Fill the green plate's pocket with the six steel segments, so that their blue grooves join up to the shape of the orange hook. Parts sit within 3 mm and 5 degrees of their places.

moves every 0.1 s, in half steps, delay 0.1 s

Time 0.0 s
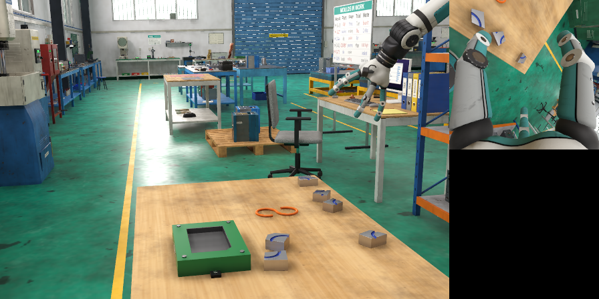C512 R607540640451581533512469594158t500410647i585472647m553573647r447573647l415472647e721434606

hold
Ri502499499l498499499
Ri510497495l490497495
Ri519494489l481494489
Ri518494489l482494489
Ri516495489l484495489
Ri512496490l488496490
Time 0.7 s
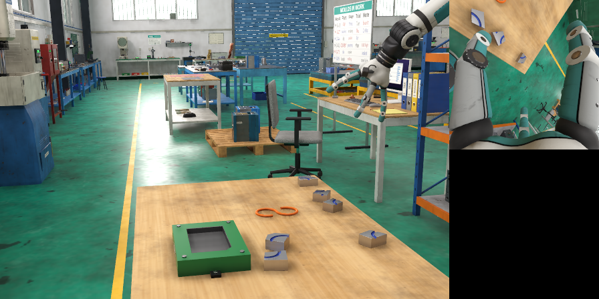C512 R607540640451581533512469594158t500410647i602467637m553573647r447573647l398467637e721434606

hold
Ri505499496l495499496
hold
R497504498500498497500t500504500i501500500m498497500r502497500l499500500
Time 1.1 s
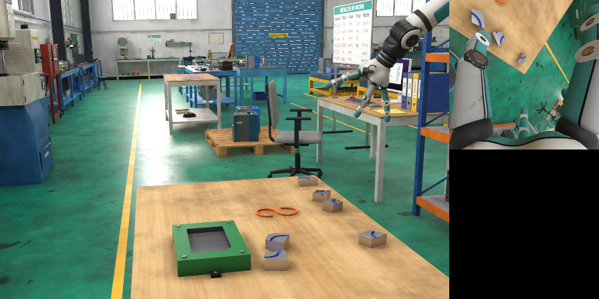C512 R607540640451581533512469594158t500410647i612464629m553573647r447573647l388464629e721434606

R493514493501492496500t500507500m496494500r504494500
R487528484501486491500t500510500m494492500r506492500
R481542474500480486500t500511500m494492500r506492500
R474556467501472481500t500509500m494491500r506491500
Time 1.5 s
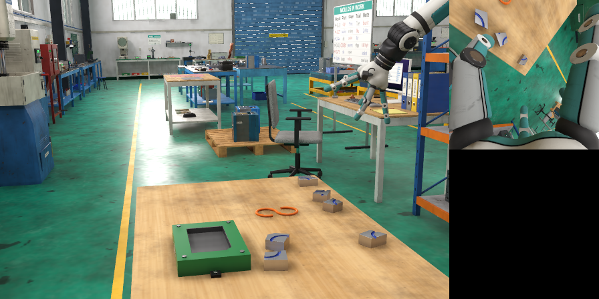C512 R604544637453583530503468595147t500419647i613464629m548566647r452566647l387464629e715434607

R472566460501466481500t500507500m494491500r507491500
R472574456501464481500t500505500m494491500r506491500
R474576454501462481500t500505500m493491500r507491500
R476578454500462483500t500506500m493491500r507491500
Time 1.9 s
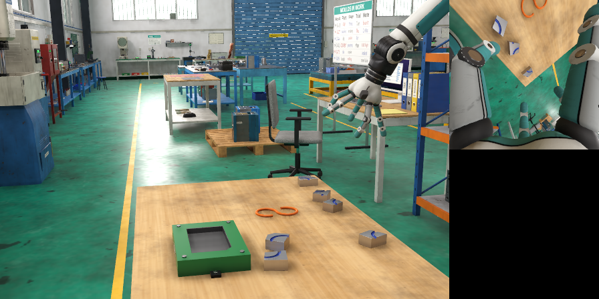C512 R598560628460589520475468591123t500428647i613464629m541555647r460555647l387464629e698438608

R480578456499462484500t500507500m493491500r507491500
R485572460499466487500t500508500m493491500r507491500
R488562465499470487500t500508500m493491500r507491500
R492548473499476492500t500508500m493491500r507491500
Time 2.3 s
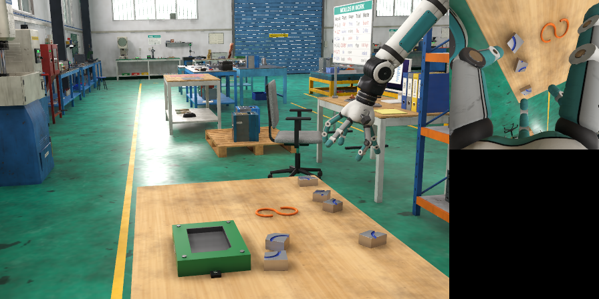C512 R594576618467594511448472581100t500436647i613464629m533545647r467545647l387464629e684445607

R497534480499484494500t500508500m493490500r507490500
R500518490500492497500t500508500m493490500r507490500
R501504496500496500500t500510500m497495500r503495500
R503500500t500511500m497496500r503496500
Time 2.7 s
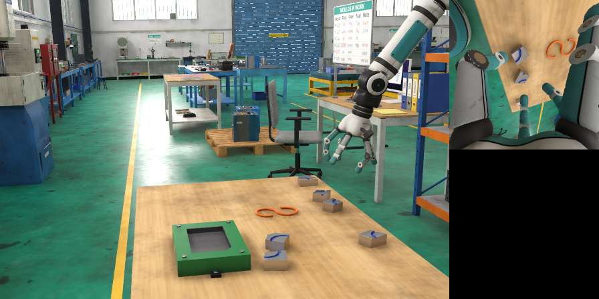C512 R593583614470595507439475575076t500446647i613464629m525534647r475534647l387464629e680447607

Rt500511500
Rt500505499r501498499
Rt500507498i499500501m495493498r505493498l501500501
Rt500502500i500499500m499499500r500499500l500499500
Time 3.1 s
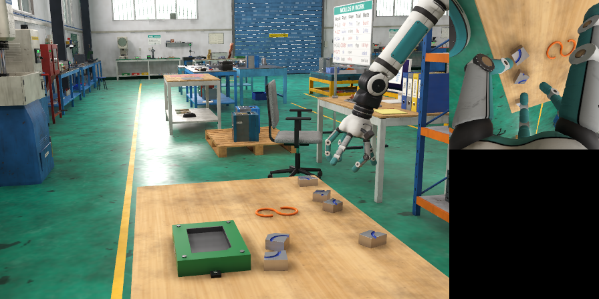C512 R593583614470595507438475574064t500457647i613464629m523532647r477531647l387464629e680447607

R503496502t500502500m499498499r501499500
Rt500509498i498500501m496495498r503495498l502500501
Rt500502500i501500499m501502500r499502500l499500499
hold
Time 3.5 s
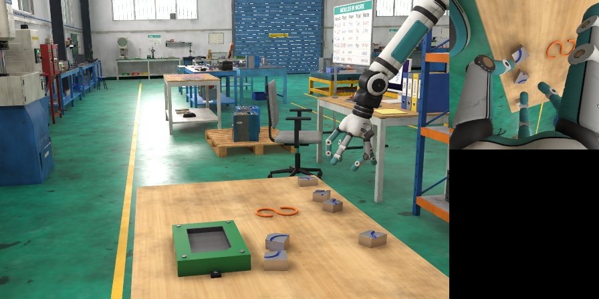C512 R593583614470595507438475574053t500463645i610464631m520527645r480527645l390464631e680447607

hold
hold
R502508501e500510500
R502524501e500526500
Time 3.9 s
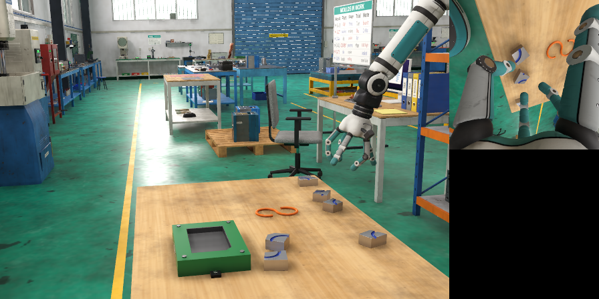C512 R593583614470595507438475574060t500462646i611464631m522531646r478531646l389464631e680448607

R502540501e497540500
R503548500e494544501
R503546500e496544499
R502540501e500542500
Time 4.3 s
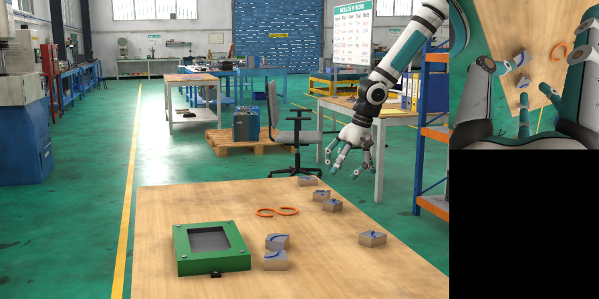C512 R593593614470595507438475574060t500462646i611464631m522531646r478531646l389464631e679457607

R502540501e500542500
R502538501e500542500
R502536501e503540500
R502526501e510536500
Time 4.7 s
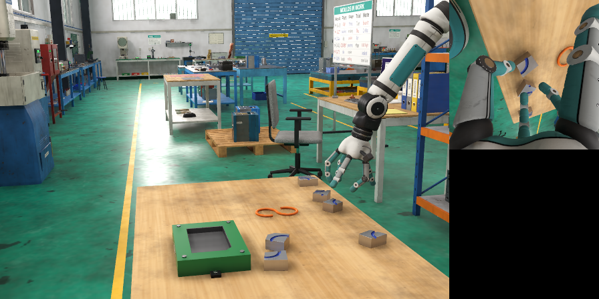C512 R593602614470595507438475574060t500462646i611464631m522531646r478531646l389464631e679466607

R503512500
hold
hold
hold
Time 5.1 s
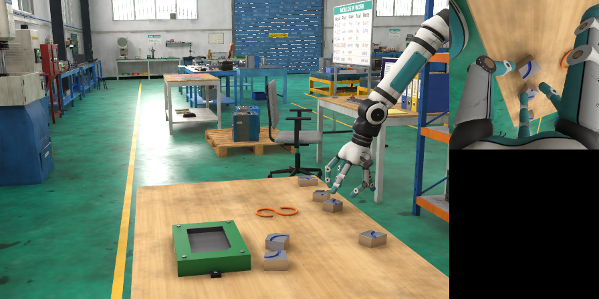C512 R593604614470595507438475574060t500462646i611464631m522531646r478531646l389464631e680469607

hold
hold
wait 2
R498508503501500498500
R492516504503500495500
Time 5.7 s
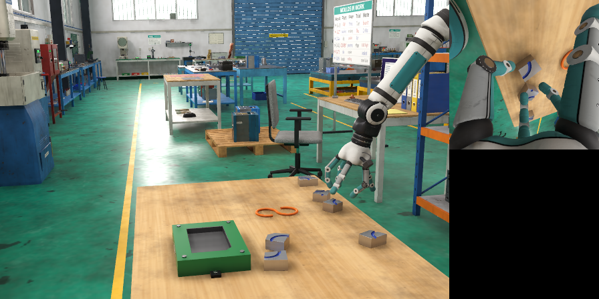C512 R593605614470595507438475574060t500462646i611464631m522531646r478531646l389464631e679469607

R482522504505502489500
R475524504509502484500
R472526505510502483500
R474526506509500484500
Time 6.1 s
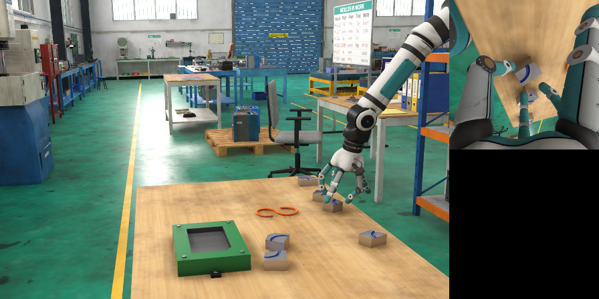C512 R588611615481597513436477574060t500462646i611464631m522531646r478531646l389464631e670476606

R485526504505500489500
R496524502503500495500
R502518501
R500510500
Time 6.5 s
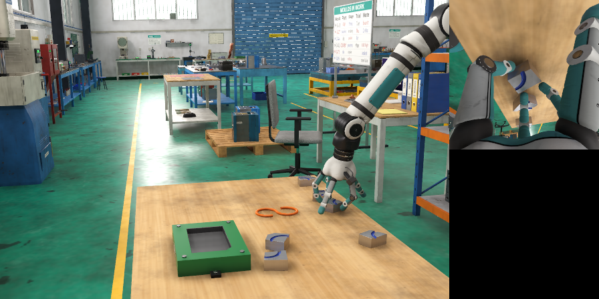C512 R586616616486598516435479573060t500462646i611464631m522531646r478531646l389464631e665481605

hold
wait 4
Rt500503500m498498500r501498500
Rt500506500m496495500r504495500
Rt500509500m495492500r506492500
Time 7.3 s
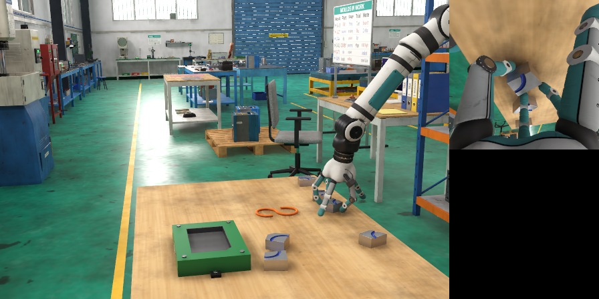C512 R586617616486598516435478573056t500464646i611464631m521529646r479530646l389464631e664481605

Rt500505500m498496500r503496500
Rt500504499i501500499m498497499r502497499l499500499
Rt500509496i498501502m496494497r504495497l502501502
R502500501t500516492i495502504m492489494r507490494l505502504
Ri493502506r507490495l507502506
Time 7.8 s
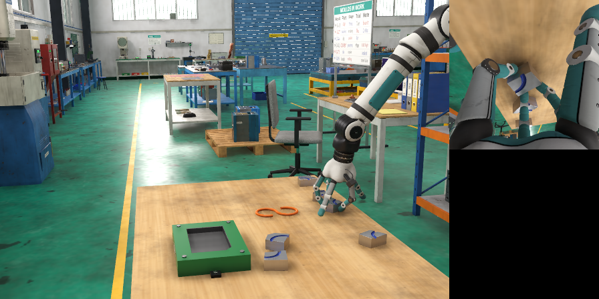C512 R586617616486598516435479573045t500469646i610464632m517525646r483525646l390464632e664481605

Rt500516493i493502505m493488495r506489495l507502505
Ri494502505l506502505
Ri494502504m495488495r505488495l506502504
Ri494502504r504488496l506502504
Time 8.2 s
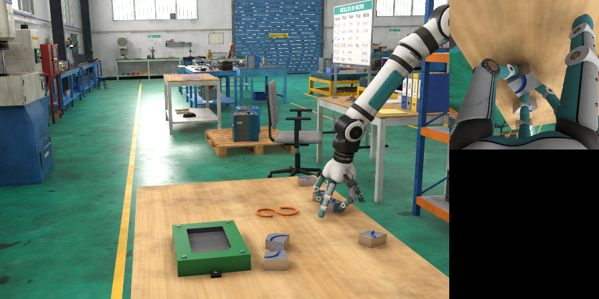C512 R586617616486598516435479573042t500470645i602467638m515524645r484524645l398467638e664481605

Ri497501502l503501502
R501488498t500516493i496501502m496488495l504501502
R501474498
R499460484498494503500
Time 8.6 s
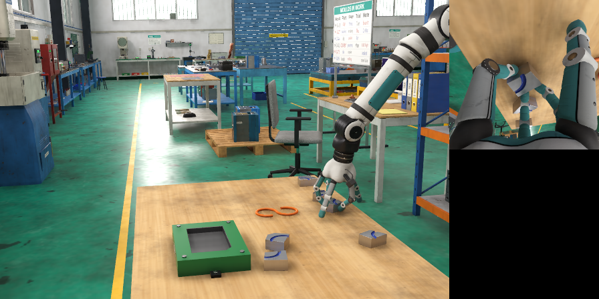C512 R586616616486598516435479573041t500470646i597468642m515523645r484523645l403468642e665480605

R496448460495488507500i496501502l504501502
R495440435494480513500
R494444415490474517500i496502502m497489496r503489496l504501502
R492450404489470522500
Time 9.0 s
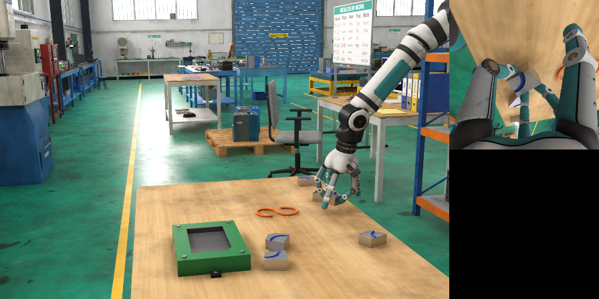C512 R584605605478597510429477566041t500470646i593470644m515523645r484523645l407470644e673473602

R491458398489468522500i497501501r503488495l503501501
R489462394492466519500
R487466390494466515500
R487468388496466512500
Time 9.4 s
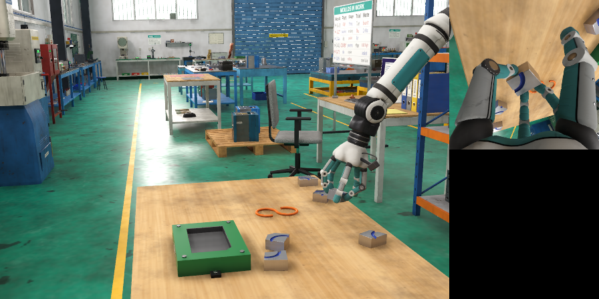C512 R582597582463593497418469549041t500469646i590471645m515522645r484523645l411471645e679470596

R486470385500466510500
R487472383503466507500
R487476383504466505500
R486478385505466503500t500517492m499489495r502489495
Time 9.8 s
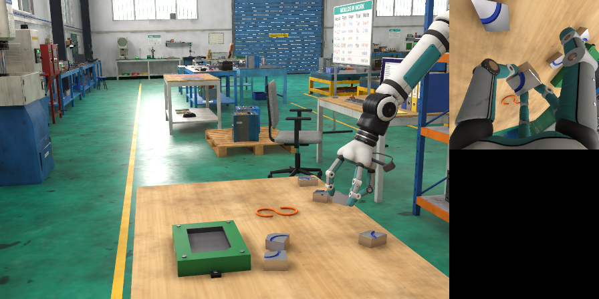C512 R578592556459590488411463527041t500469646i589471645m515522645r484523645l411471645e679471588

R485480384504466505500
R486484382504466505500
R487486383505466503500
R486488385508468503500
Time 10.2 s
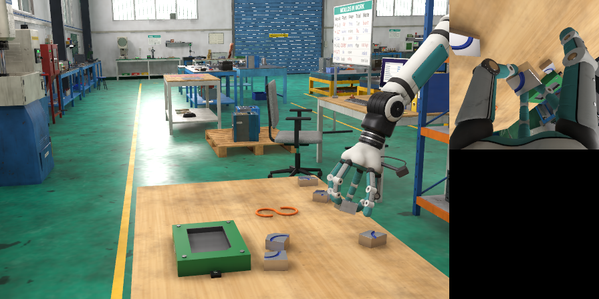C512 R575589530460590482408460502041t500469646i589471645m516522645r484523645l411471645e675477578

R485492389510468500500
R486498395512470494500r501489496
R486502402514472490500
R486504412515474489500
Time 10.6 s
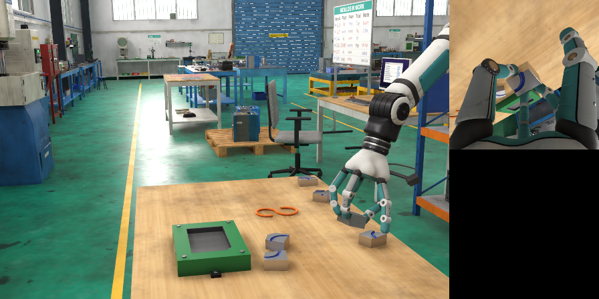C512 R572589505468593482410464477041t500469646i589471645m516522645r484522645l411471645e669489566

R488506423514478488500
R490510439511482488500
R492512453509486491500
R496514468506490495500t500518492m500489496r500488496
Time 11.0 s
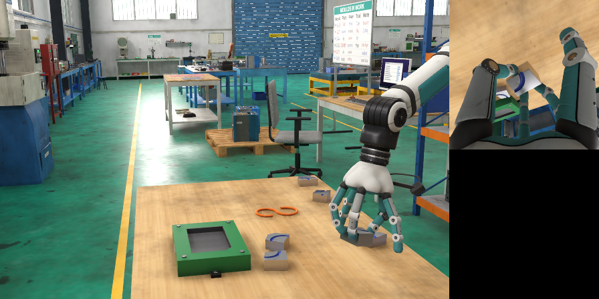C512 R570592490479597488412476459041t500469646i589471645m516522645r484522645l411471645e662509556

R499518480502494497500
R500516490500496500500
hold
hold
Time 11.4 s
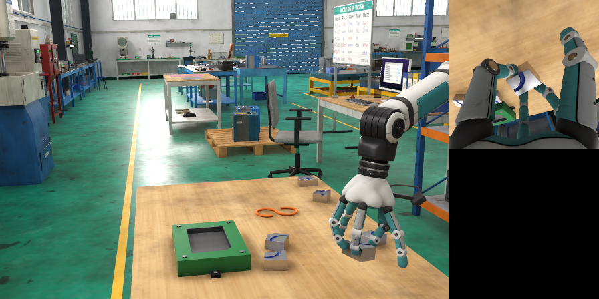C512 R569596485482598489413479455041t500469646i589471645m516522645r483522645l411471645e661516554

hold
hold
hold
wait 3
B501500499
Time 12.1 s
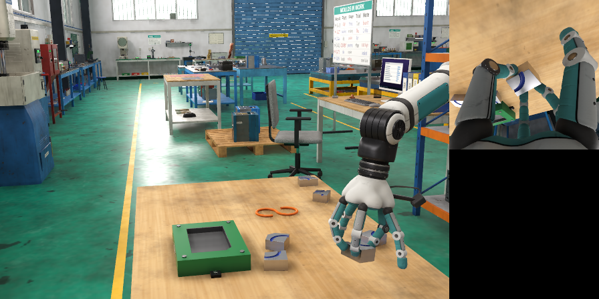C512 R569596485481598489413478455041t500469646i589471645m516522645r483522645l411471645e661516554

Rm501489496r500488496 B507501494
B514501488
R498498503 B522502481
B529502475
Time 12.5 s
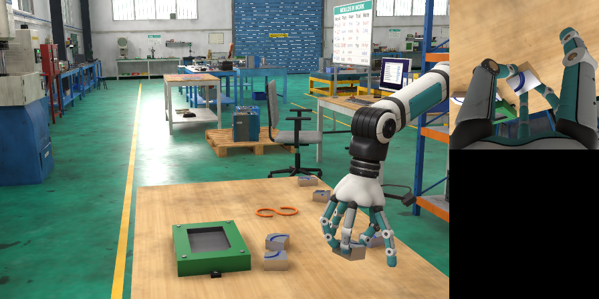C512 R561596488481598490412478458041t500469646i589471645m516522645r483522645l411471645e654517553

B536503470
B540503466
B544503462
Rt500519491m501489497r499488496 B546503460
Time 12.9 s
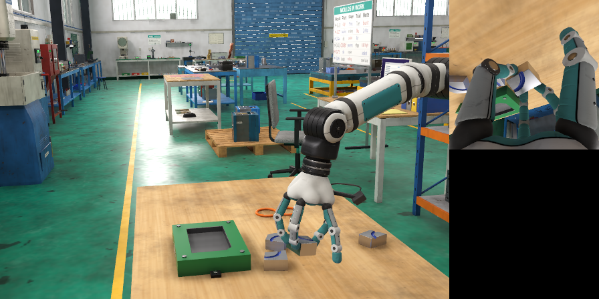C512 R534597498480598492408478467041t500469646i589471645m516522645r483522645l411471645e634516554

B547503460
B546502461
B544502462
B540503465
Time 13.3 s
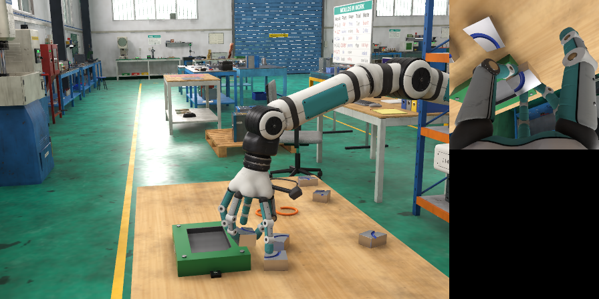C512 R504597514479598494405478478041t500469646i589471645m516522645r483522645l411471645e610516557

B535503469
B530502474
B523502480
B515501487
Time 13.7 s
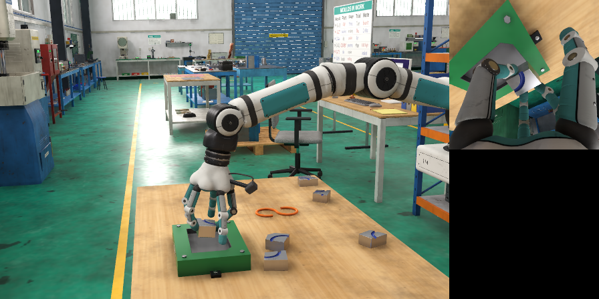C512 R486596526479598496403478486041t500469646i589471645m516522645r483522645l411471645e595515561

B507501494
hold
hold
Rm502489496r498488496
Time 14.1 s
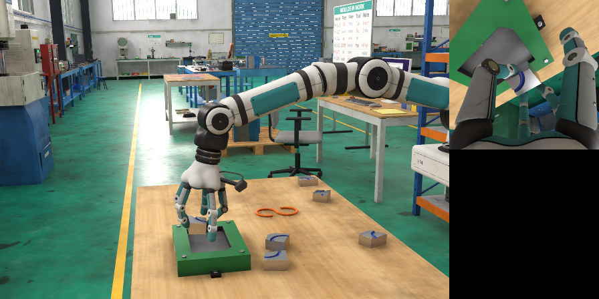C512 R484596528479598496403478487041t500469646i589471645m516522645r483522645l411471645e593515561

hold
hold
hold
hold
R504500501
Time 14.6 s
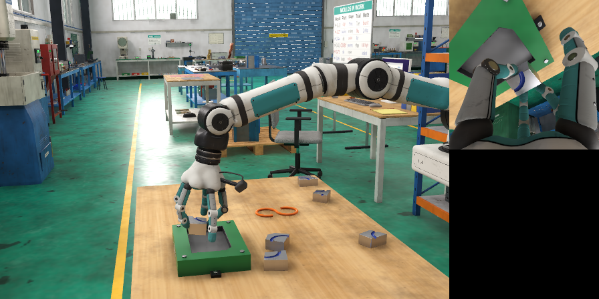C512 R484596528479598496403478487041t500469646i589471645m516522645r483522645l411471645e593516561

R504508501
R504514498498498499500
R504516498
R506514499
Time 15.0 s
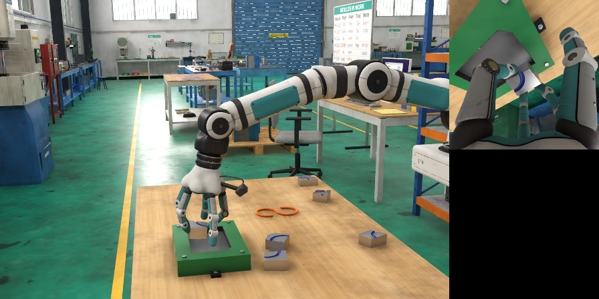C512 R484600527479598495403479486041t500469646i589471645m516522645r483522645l411471645e592518561

R506508499500498500500
Rm503489497r498489497
hold
hold
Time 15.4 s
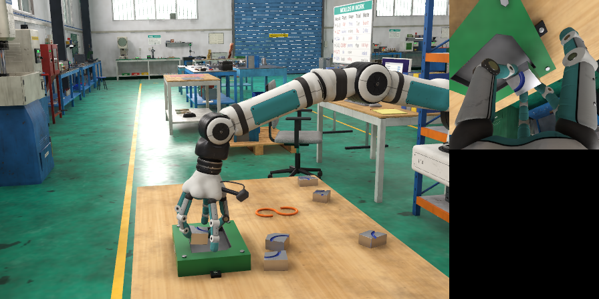C512 R484602526480598495403479485042t500469646i589471645m516522645r483522645l411471645e592518560

Rt500520490
hold
R503496502
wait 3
R502500504500500497500
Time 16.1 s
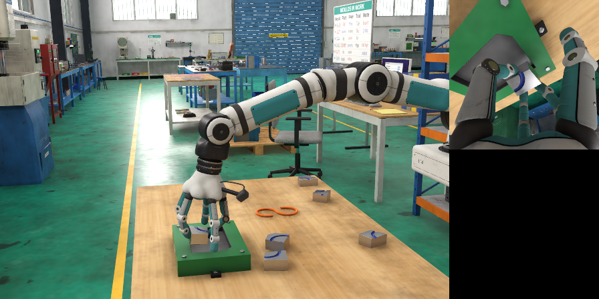C512 R484602526479598495403479485042t500469646i589471645m517522646r483522646l411471645e592518560

R502504504
R503508502500500497500
R503504502
R503506502
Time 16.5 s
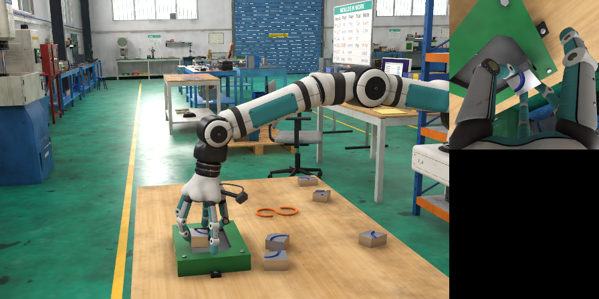C512 R484604526482598495403481485042t500469646i589471645m517522646r483522646l411471645e591521560

R503506502
R503506502
R503506502
R503506502
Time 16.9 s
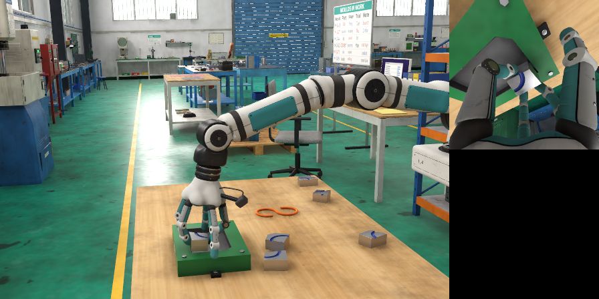C512 R484607526481598495403481485042t500469646i589471645m517522646r483522645l411471645e591522560

R502506501
R500510500t499519490
R501512498
R501514498
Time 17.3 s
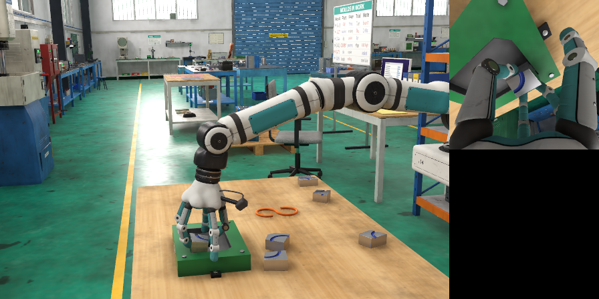C512 R484608526481598495403481485042t500469646i589471645m518521646r481522645l411471645e591524560

R502516501t499519491m500490496r500490496
R502514501
hold
hold
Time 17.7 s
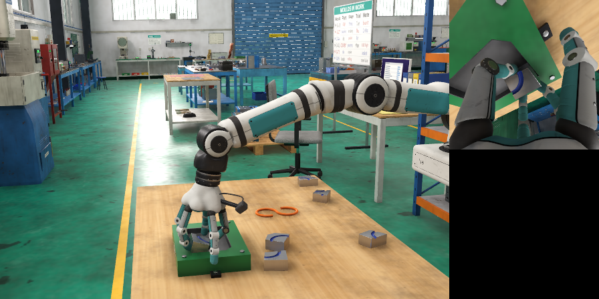C512 R484609526481598495403480485043t500468646i589471645m518521645r481521645l411471645e591525560

Rm499491498r501491498
hold
hold
R503504502t499520491m498491497r502491497
R503498502500502497500
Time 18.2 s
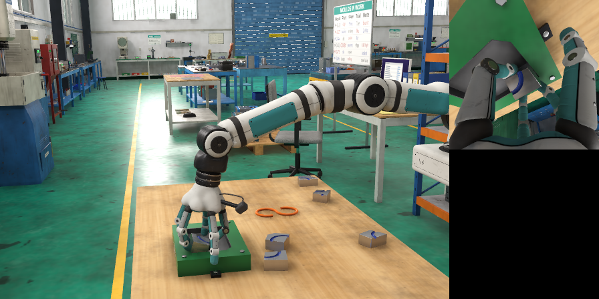C512 R484610526481598495403480485043t500468646i589471645m518521645r481521645l411471645e591525560

R505494503501502496500
R505492503501500496500
R508492503502500494500t499519491m497490496r503490497
R509494504500500493500
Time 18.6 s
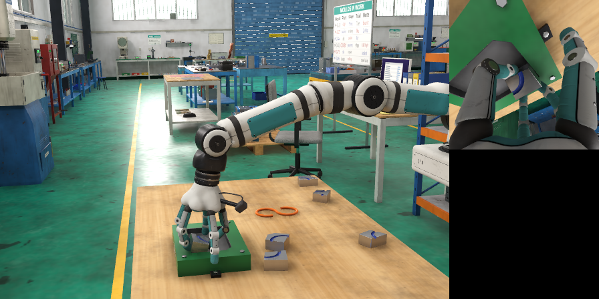C512 R484609526484599496402483486043t500470646i589471645m518523646r481523646l411471645e590528560

R508498503
R505502503t499518491m496488495r504488495
R503504502
R503506502
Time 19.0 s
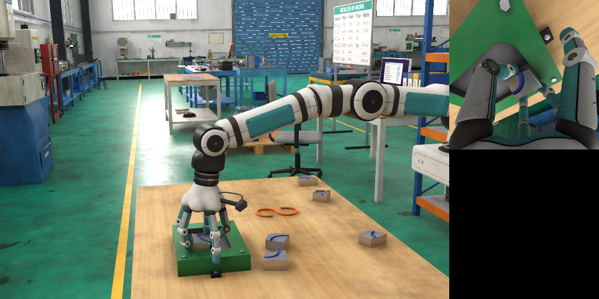C512 R485610526486599496402485486043t500470646i589471645m518523646r482523646l411471645e590529560

hold
hold
hold
Rt499518491m495489495r504490496
R505502503
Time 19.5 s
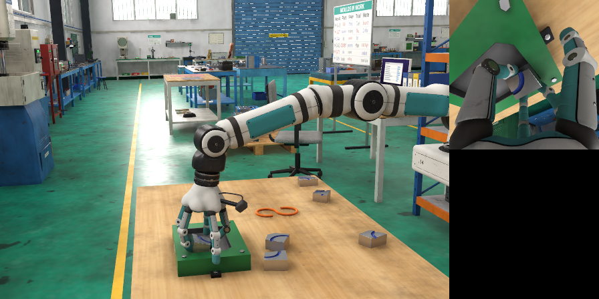C512 R485610526486599496402485486043t500470646i589471645m518523646r482523646l411471645e590529560

R507502505
hold
hold
hold
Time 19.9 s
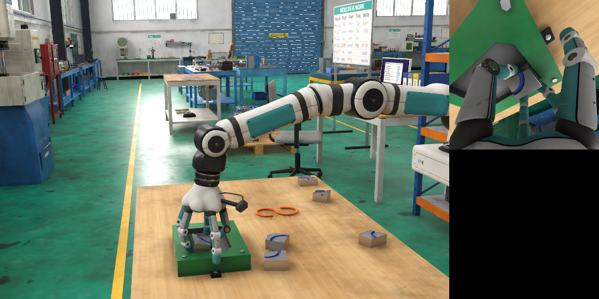C512 R485610526485599496402485486043t500470645i589471645m518523646r482524646l411471645e590528560

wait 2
R506500502t500511496m497493497r502493498
R506498502t500502500m499499500r500499500
Rt500499500m501500500r499500500
R503496502m501501500r499501500
